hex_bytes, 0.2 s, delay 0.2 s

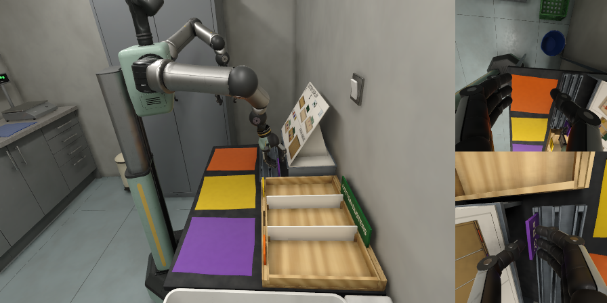R 165 602 1036, 33 94 -4, -94 33 11, 17, tips 0 -19 145, 23 16 146, 0 16 147, -23 17 147. L -46 411 1452, 0 100 0, 99 0 -11, 65, tips 0 42 145, 23 -40 147, 0 -40 147, -23 -40 147. Base. Camera 682, -5 45 89, 99 11 0

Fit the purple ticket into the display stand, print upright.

800800800800800800DC68008008008008008008008008008008008008008008008008008007D1800800800800800800800800800800800800800800800
